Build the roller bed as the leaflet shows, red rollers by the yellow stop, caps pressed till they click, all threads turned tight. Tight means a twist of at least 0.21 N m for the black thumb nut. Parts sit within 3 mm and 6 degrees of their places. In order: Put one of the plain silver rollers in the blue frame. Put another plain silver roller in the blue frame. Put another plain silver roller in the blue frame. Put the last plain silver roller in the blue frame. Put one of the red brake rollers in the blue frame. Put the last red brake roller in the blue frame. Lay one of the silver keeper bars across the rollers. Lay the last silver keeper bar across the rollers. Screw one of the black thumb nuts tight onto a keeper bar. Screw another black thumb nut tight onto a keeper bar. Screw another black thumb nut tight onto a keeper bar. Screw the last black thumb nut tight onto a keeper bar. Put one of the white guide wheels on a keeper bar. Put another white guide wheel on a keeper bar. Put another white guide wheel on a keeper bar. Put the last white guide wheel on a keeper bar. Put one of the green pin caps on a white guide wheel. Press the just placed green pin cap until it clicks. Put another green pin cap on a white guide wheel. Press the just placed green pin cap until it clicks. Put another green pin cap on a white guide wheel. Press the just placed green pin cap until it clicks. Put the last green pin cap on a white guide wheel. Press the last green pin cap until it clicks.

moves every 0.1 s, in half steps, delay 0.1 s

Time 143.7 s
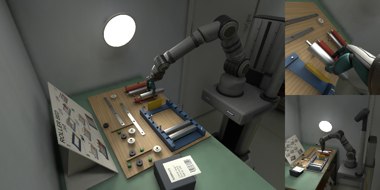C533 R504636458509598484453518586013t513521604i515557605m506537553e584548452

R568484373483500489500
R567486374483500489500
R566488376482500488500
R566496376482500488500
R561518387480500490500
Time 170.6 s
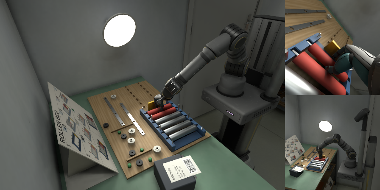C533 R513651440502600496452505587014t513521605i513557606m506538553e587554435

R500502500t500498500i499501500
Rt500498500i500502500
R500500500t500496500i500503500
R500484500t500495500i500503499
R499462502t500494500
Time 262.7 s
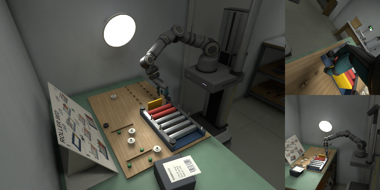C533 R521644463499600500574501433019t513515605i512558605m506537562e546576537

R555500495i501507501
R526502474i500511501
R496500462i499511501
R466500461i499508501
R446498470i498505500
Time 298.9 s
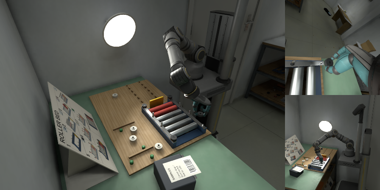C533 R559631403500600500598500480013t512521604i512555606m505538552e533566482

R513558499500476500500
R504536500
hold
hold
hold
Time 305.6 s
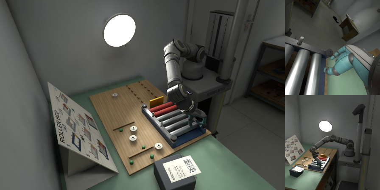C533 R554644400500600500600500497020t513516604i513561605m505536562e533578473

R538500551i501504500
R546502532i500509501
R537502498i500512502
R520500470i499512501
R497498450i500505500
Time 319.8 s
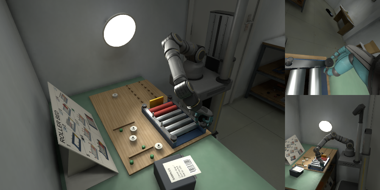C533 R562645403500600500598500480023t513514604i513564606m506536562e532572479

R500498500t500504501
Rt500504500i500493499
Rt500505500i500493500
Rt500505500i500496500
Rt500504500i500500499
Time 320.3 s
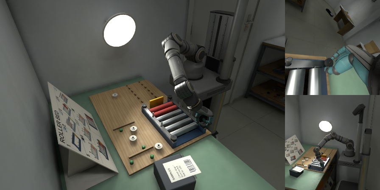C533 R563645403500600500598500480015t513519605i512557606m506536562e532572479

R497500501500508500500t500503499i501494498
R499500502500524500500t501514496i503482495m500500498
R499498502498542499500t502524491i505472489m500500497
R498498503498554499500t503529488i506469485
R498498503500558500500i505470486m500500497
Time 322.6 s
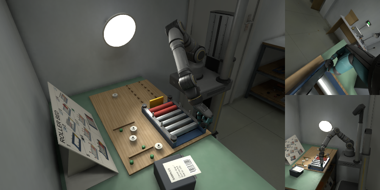C533 R563645403500600500567500425010t506523604i514553605m506537553e536558488

hold
hold
Rt518531486i505474488
hold
R497498501500504500500t510518495i502485495
R497498501500506500500t500502500i499498500
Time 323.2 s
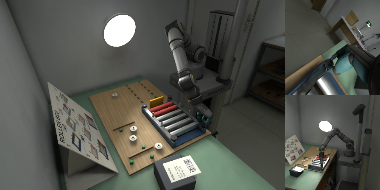C533 R563645403500600500568500426011t510522604i514554605m506537553e536559488

R496498502500508500500t499499500i499501500
Rt500499500i499501500
Rt501498499i499501499
Ri500501499
Rt502494500i500507499m500499503
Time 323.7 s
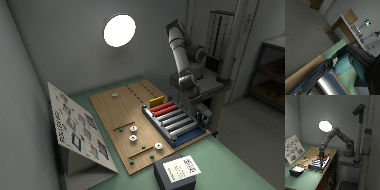C533 R563645403500600500565500424015t508520604i513557606m506537553e536558488

Rt503495501i500508500m500499506
R498488499i500506500m500499507
R496468500t502499500i500502500
R484452495500506500500t501497500i500503500m499501504
R464446486500516500500t501497500
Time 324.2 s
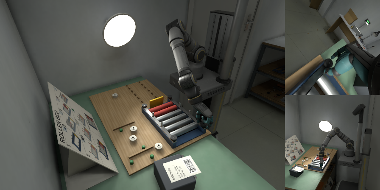C533 R562644403500600500565500424023t511514604i513565605m506536560e537557488

R438456474500528500500
R414472464500538500500m500500501
R400488459500544500500
R392498457500546500500
R389502454500546500500
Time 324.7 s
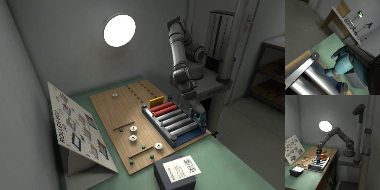C533 R551636398500600500550500413028t512512604i513567605m505537562e538555489

R389502454499546502500
R389502454499548502500
R389502454499548502500
R392504457497548501500
R398510458497548501500
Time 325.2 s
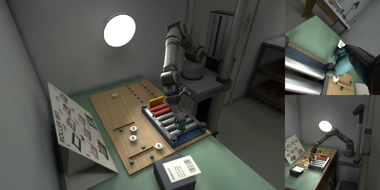C533 R531637389500600501523500403028t512512604i513567605m505537562e538560484

R408522462499546502500
R419540467499544502500
R438554474499538502500
R460560484499530502500
R479552491499520502500
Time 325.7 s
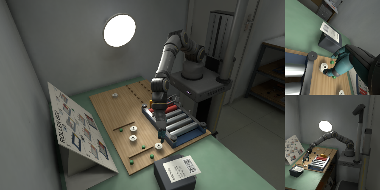C533 R511642381500600500489500401028t512512604i513567605m505537562e538568475

R491534499
hold
hold
hold
hold
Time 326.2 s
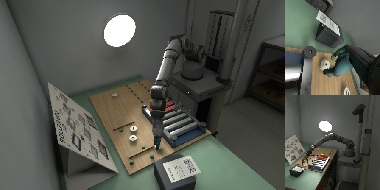C533 R508649380500600500480500402028t512512604i513567605m505537562e539571472

R499510502
R501524503t500503500i500497500
R501534503t500505500i500495500
R501534503t500505500i500495500
R499524502t500505500i500495500
Rt500504500i500495500
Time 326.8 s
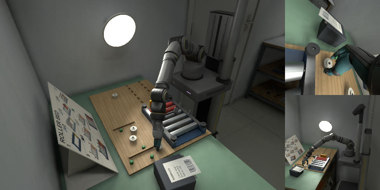C533 R508653380500600500480500402023t512515604i513564605m505537562e538573472

Rt500504500i500495500
Rt500504500i500495500
Rt500503499i500497499
Rt501508498i501492498m500500498
R500488504t501513497i502487497m500500497
R501466510
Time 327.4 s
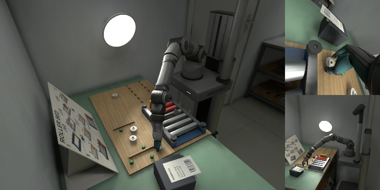C533 R508655380500600500480500402017t513519604i513559605m505537562e538574471

R504438527t501514497i502487497m500500497
R510418551
R515406576m500500497
R520400591
R521412597
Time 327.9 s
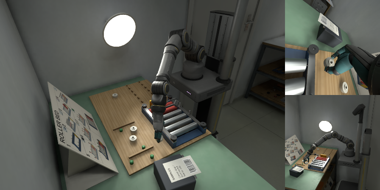C533 R509646384499600500480499402016t513519604i514558605m505537558e540564478

R521436597501500498500m500500498
R517474580
R510512554
R504530527m500500498
hold
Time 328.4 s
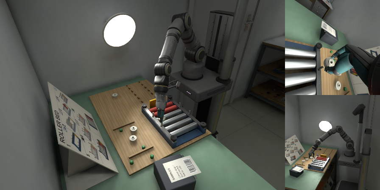C533 R513633403500600499480499402016t512519604i514558605m505537555e544550492

R500514504
hold
hold
hold
hold
R500502500
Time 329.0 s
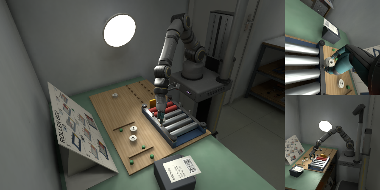C533 R513637404500600500480500402016t512519604i514558605m505537553e543550492

R500508500
R499512502
R499514502t503514497m500501499
R499514502
R499514502
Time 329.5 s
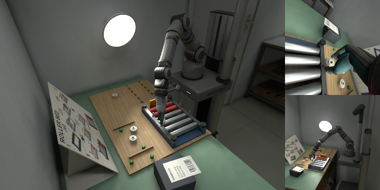C533 R513639404500600500480500402016t513519604i514558605m505537553e542551492

R499514502
R499514502
R499516502
R500516500
R500516500
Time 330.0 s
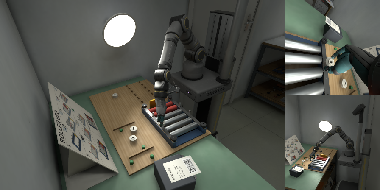C533 R513642404500600500480500402016t514519604i514558605m505538552e541552491

R500514500
R499514502
R499512502
hold
hold
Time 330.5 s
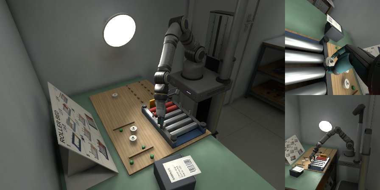C533 R513645404500600500480500402016t514519604i514558605m505538552e540553490

hold
Rt500507499i500493499
Rt500499500i500499500
Ri500501500
R497498501t500499500i500502500
R496478500t500498500i500502500
R488458497500504500500t500501500i500499500
R472454492500516500500t500495500i500505500m500500501
R455464485500528500500t500494500i500506500m500499505
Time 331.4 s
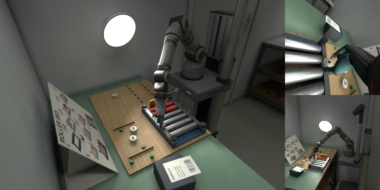C533 R513642404500600500479500402020t514517605i513561606m505538552e541553491

R438488479500538500500m500498506
R424504474500544500500t499497500m500499506
R416518472500548500500m500500505
R414522471499548502500t499500500
R412524470499548502500m500500503
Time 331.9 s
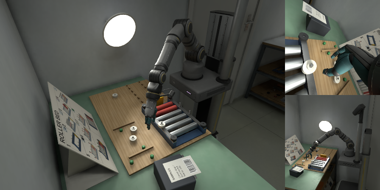C533 R499641399501600500454501411028t513511605i513567606m505536560e544555484

R413524472499548502500
R419526474499548502500i499500500m500500501
R429526478499546502500
R444528480499538502500
R457528486501528503500
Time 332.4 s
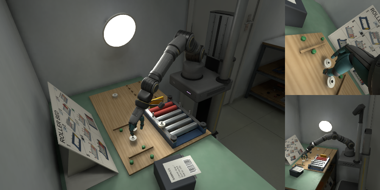C533 R484646394501600500428501431028t513511605i512567606m505536562e545567472

R472522492
hold
hold
hold
R499500502
hold
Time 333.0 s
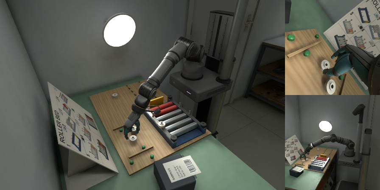C533 R479649392500600500422500438028t513511605i512567606m505536562e545574467

R499506502
R501518503
R501528503t500505500i500495500
R502534504
R501528503t500505500i500494500
R501518503t500505500i500494500
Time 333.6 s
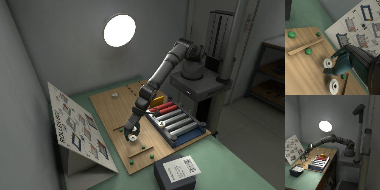C533 R479653392500600500422500438023t513514605i512564606m505536562e545576466

Rt500505500i500494500
Rt500505500i500493500
Rt500503499i501495499
Rt501507498i502491497m500500498
R500496500t501513497i502486496m500500497
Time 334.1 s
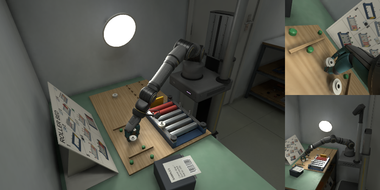C533 R479655392500600500422500438017t513518605i512559606m505536562e544577466

R502478501498502499500t501514497i502486496
R505454503498504499500t501514497m500500497
R523426512498510499500m500500497
R545412522500516500500
R575418534500526500500m500500497
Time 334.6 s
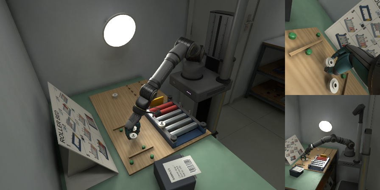C533 R480650393500600500421500439016t513518604i513557605m505536558e546573467

R598436544500534500500
R614454552501538498500
R621464557501540498500m500500498
R622468558503540499500
R622470558502540501500
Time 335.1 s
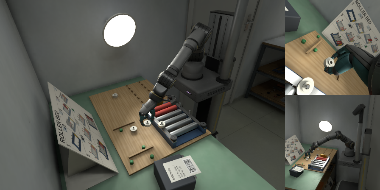C533 R499637400500600499410500457016t513518604i513557605m505536555e566558470

R622470558502540501500m500501499
R624470559500542500500
R624470559501542498500
R624470559503542499500
R622474558503542499500e567484555
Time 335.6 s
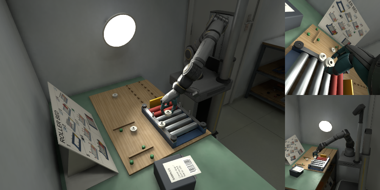C533 R521632410500600499402500480016t513518604i513557605m505537553e587550479

R621480557503542499500e560490551
R611502550503540499500e551498535
R593526544502538501500e534504517
R563546529502530501500e522512495
R534552517502522501500t502514497e516518482
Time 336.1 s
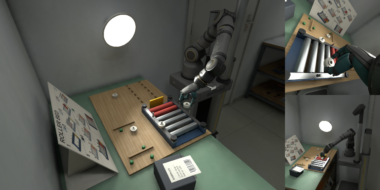C533 R545629421500600499400500508016t513518604i513557605m505537553e598548488

R513540509e512516482
R502522504501506498500e508510488
hold
hold
hold
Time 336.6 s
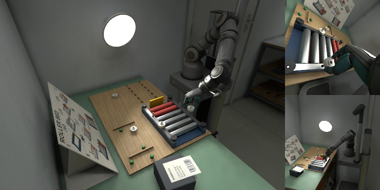C533 R551637424500600500402500520016t514518604i513557605m505537553e600551486

hold
R498502503
R498506503
R498510503
R498512503
R498514503
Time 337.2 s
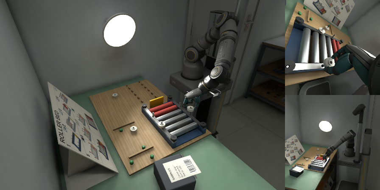C533 R551638424500600500402500520016t514518604i513557605m505537553e600551485

R499514502
R497514501
R497514501
R497514501
R499516502
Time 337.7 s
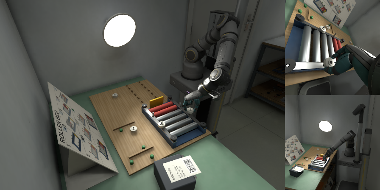C533 R551640424500600500402500520016t514518604i513557605m505537553e601552484

R499516502
R499516502
R499514502
R497514501
R497510501
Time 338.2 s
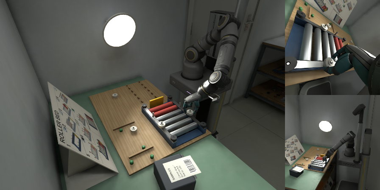C533 R551644424500600500402500520016t514518604i513557605m505537553e602554483

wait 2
Rt501512497i501489497
Rt500505499i500495499
Rt500499500i500501500
R499498502t500499500
R496478502t500498500i500502500
R491454506t501500500i501500500
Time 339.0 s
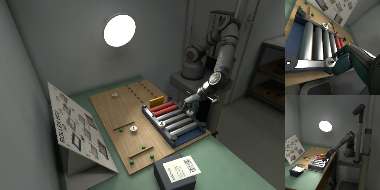C533 R551645424500600500402500520019t513517604i513559605m505537553e602554482

R468432517t500498500i500502500
R442428534t500494500i500507500m500499503
R411448550t499495500m500500505
R392474561t499498500m500500505
R380496568m500500505
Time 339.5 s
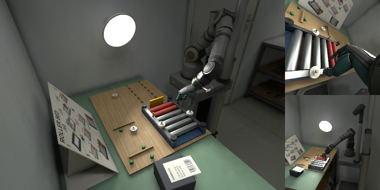C533 R542634430500600500402500520028t513511605i513566605m505537557e597548488

R378506571m500500504
R377510573m500500503
R377512573m500500502
R375512572
R375512572
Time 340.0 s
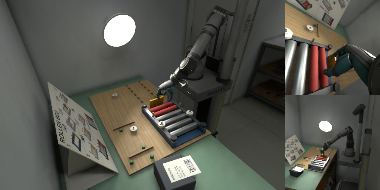C533 R518635443501600500402500520028t513511605i513567605m505537562e588544490

R375512572
R375512572
R375512572
R375512572
R377512573
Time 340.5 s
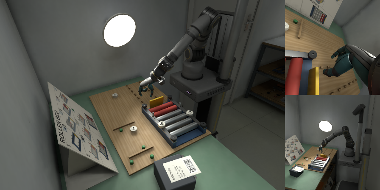C533 R493638457501600500402501520028t513511605i513567605m505537562e577545486

R375512572
R375512572
R375512572
R377512573
R377512573
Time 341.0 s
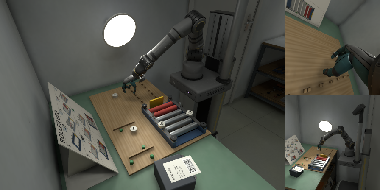C533 R469640471501600501402500520028t513511605i513567605m505537562e559548484

R381520570
R389530564
R416542548
R447548530
R474538514
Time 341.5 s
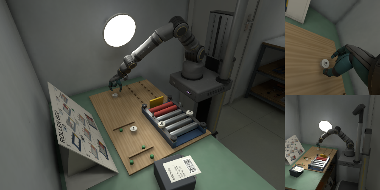C533 R447646484501600500402500520028t513511605i513567605m505537562e540554489

hold
hold
hold
hold
R500512500
R500524500t500503500i500497500
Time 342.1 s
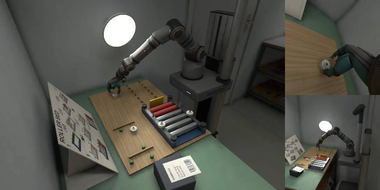C533 R445649485500600500402500520028t513511605i513567605m505537562e536558489

R500532500t500505500i500495500
R500532500t500505500
R500522500t500505500i500495500
Rt500504500i500495500
Rt500504500i500495500
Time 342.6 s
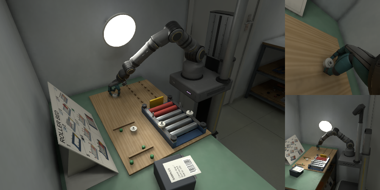C533 R445655485500600500402500520021t513516605i513562605m505537562e534560488

Rt500503499i500497499
Rt500508498i500493498m500500498
Rt501513497i501488497m500500497
R502488501i502487497
R506464499t501513497i502487497m500500497
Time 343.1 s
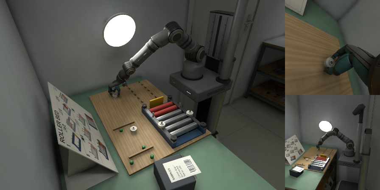C533 R445655485500600500402500520018t513518604i513560605m505537561e534561487

R525444490500502500500
R558436473m500500497
R592444457500504500500
R615456448500506500500
R627468444500508500500m500500498
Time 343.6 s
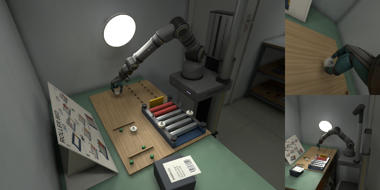C533 R452646481500600500402500521017t512519604i513559605m505537556e542554487

R632474443498508499500
R633476441499508497500
R633478441501508498500m500501498
R633478441
R633478441501506498500
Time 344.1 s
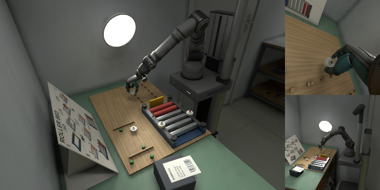C533 R475641471500600499403500525017t512519604i513559605m505537555e565547483

R633478441501506498500
R632478443501508498500
R632478443500508500500
R633476441500508500500e567490543
R633476441500506500500
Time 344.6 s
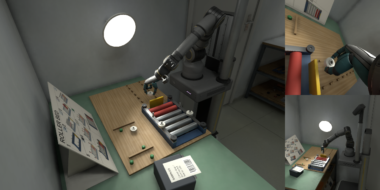C533 R505636458500600500405500530017t512519604i513559605m505538553e585544488

R633476441501506498500
R631480442501508498500
R630488443501508498500t503513497e537506517
R611506450e525510502
R580526464501504498500e516512486
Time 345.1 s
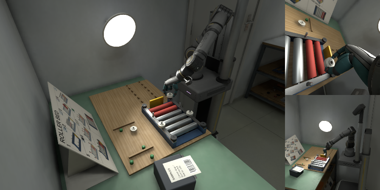C533 R531632446500600500406500535017t512519604i513559605m505538553e595544494

R546534480e507512481
R520526491e503508485
R507512497e500504493
Re499500497
hold
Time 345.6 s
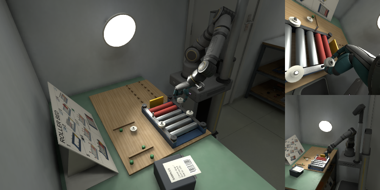C533 R541636442500600500407500536017t514519604i513559605m505538553e597546492

hold
R499500502
R499502502
R500506504
R500510504t500513497
R498514503
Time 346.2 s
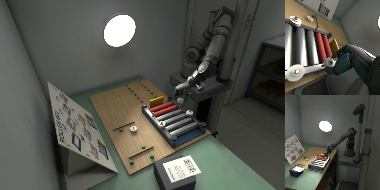C533 R542637442500600500407500536017t514519604i513559605m505538553e598546492

R499514502
R497516501
R499514502
R499514502
R499514502
